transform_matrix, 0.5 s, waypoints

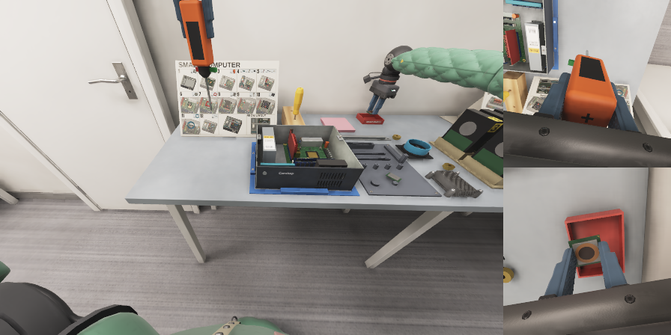R 1005 -446 62, -1 0 -100, 98 19 -1, 29. L 581 193 373, 0 -1 -100, 1 100 -1, 42. Base. Camera 145 12 395, 74 11 -67, 15 -99 0
right matrix: -0.190 0.982 -0.006 1.005 0.982 0.190 0.003 -0.446 0.004 -0.005 -1.000 0.062; gripper: 0.029
left matrix: -1.000 0.007 0.004 0.581 0.007 1.000 -0.005 0.193 -0.004 -0.005 -1.000 0.373; gripper: 0.042
base: 0.000 0.000 0.000

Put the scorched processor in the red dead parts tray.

right matrix: -0.127 0.992 -0.002 1.021 0.992 0.127 0.004 -0.459 0.004 -0.001 -1.000 0.059; gripper: 0.026
left matrix: -1.000 0.007 0.004 0.581 0.007 1.000 -0.007 0.193 -0.004 -0.007 -1.000 0.374; gripper: 0.032
